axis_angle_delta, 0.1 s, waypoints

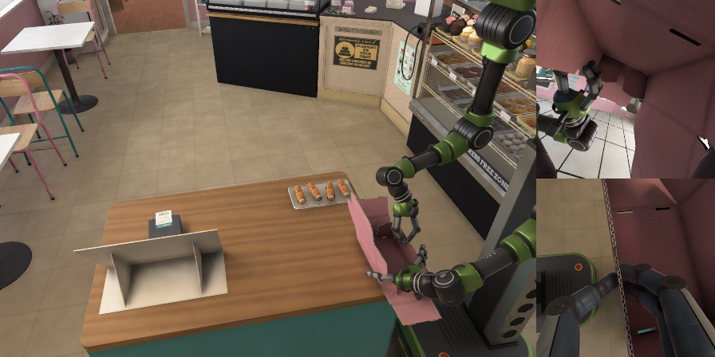R 368 -23 58, 18 56 -81, 98 -6 18, 0, tips 0 -15 143, 12 0 143, -12 -1 144. L 444 74 79, -5 -92 -38, 95 7 -31, 126, tips 0 96 132, 12 -98 131, -12 -99 131. Base. Camera 943 877 1123, -9 -78 -62, -99 15 -4

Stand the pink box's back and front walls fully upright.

right position: 0.1 0.0 0.1; rotation: 0.08 -0.93 -0.35 0.5; thumb: 0.0 2.4 -1.3; index: 0.0 -1.5 -0.8; middle: 0.0 -2.0 -1.2
left position: -0.6 -0.2 -0.4; rotation: 0.24 -0.83 -0.51 2.3; thumb: 0.0 0.7 -0.7; index: 0.0 -0.2 -0.1; middle: 0.0 0.0 0.0
base: 0.0 0.0 0.0
